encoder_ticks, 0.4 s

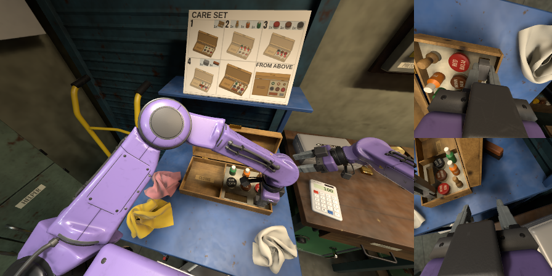R joints 107 60 61 83 -14 -71 -60, 576 -254 923, 11 70 -70, 99 -14 1, 61. L joints 122 -12 56 87 -31 -67 8, 400 -119 867, 0 0 -100, -100 -4 0, 23. Torso joints 691. Base. Camera 129 22 1411, 69 20 -69, 27 -96 0
3262,2726,2741,2988,1890,1235,1365,61,3434,1912,2690,3042,1690,1281,2137,23,691,0,0,2048

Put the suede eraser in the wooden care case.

3262,2726,2741,2988,1890,1235,1365,61,3425,1906,2681,3040,1681,1294,2134,17,691,0,0,2048
